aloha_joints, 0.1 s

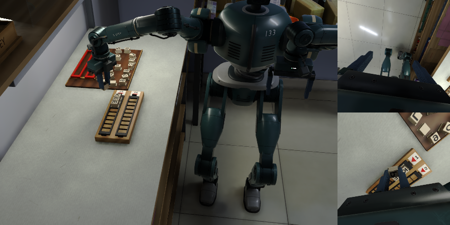R joints 122 8 102 106 63 67 13, 259 -567 932, 1 -1 -100, -88 48 -2, 24. L joints 122 35 -96 104 -61 97 -111, 398 121 1069, 0 0 -100, 0 -100 0, 110. Torso joints 318. Base. Camera 1467 -58 1790, -77 -16 -62, -19 98 -1
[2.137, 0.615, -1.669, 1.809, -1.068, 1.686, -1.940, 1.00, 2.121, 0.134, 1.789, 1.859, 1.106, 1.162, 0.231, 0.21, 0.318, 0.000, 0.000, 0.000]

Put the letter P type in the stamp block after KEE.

[2.137, 0.616, -1.669, 1.809, -1.068, 1.686, -1.940, 1.00, 2.051, 0.044, 1.782, 1.864, 1.168, 1.233, 0.721, 0.11, 0.317, 0.000, 0.000, 0.000]
